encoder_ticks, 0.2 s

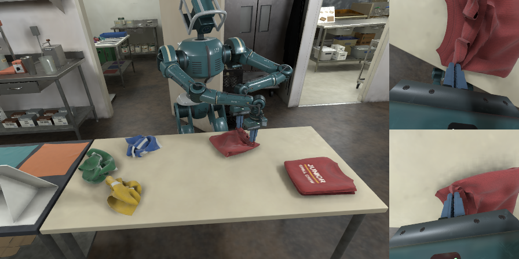R joints 70 -15 -82 45 65 -88 -124, 500 103 856, 1 -6 -100, 6 -100 6, 4. L joints 67 41 -94 125 55 -79 90, 353 106 855, 18 -8 -98, 4 -100 9, 4. Torso joints 417. Base. Camera 1307 -459 1524, -81 25 -53, 32 95 -5
2846,1879,1119,2557,2784,1045,637,4,2815,2518,978,3474,2675,1144,3071,4,417,0,0,2048

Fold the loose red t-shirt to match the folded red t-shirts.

2831,1863,1110,2522,2775,1066,625,0,2794,2523,967,3461,2650,1167,3064,0,417,0,0,2048
